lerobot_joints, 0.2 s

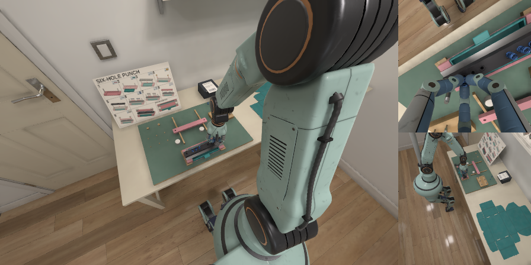R joints 9 12 131 4 27 -42, 328 -53 868, 0 1 -100, 87 49 1, 5, tips 0 -10 146, 9 5 147, -10 6 146. Torso joints 233. Base. Head -26 56. Camera 39 179 1469, 51 -25 -83, -44 -90 0
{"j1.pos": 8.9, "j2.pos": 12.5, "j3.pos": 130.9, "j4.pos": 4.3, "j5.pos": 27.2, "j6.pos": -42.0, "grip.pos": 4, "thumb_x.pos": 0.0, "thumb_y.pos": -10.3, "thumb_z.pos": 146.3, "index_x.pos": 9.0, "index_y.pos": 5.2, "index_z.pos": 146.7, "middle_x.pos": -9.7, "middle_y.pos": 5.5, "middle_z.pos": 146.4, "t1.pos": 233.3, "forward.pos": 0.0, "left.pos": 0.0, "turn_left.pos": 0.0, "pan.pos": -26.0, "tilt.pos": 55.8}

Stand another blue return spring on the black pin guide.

{"j1.pos": 8.9, "j2.pos": 12.7, "j3.pos": 131.0, "j4.pos": 4.3, "j5.pos": 26.9, "j6.pos": -42.0, "grip.pos": 0, "thumb_x.pos": 0.0, "thumb_y.pos": -2.0, "thumb_z.pos": 142.0, "index_x.pos": -2.5, "index_y.pos": -1.4, "index_z.pos": 140.2, "middle_x.pos": 0.7, "middle_y.pos": -0.1, "middle_z.pos": 140.2, "t1.pos": 233.3, "forward.pos": -0.1, "left.pos": -0.2, "turn_left.pos": 0.0, "pan.pos": -26.0, "tilt.pos": 55.8}
